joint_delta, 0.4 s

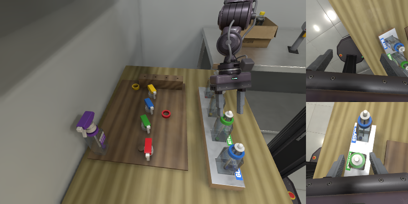R joints 62 118 -92 135 -33 12 -125, 313 -325 185, 37 44 -82, 77 -64 0, 57. L joints 146 -8 -135 98 -28 48 -159, 441 -51 326, 0 0 -100, 0 -100 0, 110. Torso joints 862. Base. Camera 723 -284 562, -52 -49 -70, -67 74 -2

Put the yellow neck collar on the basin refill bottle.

R504562547460464578511500 L499499500498500501500500 B500500500
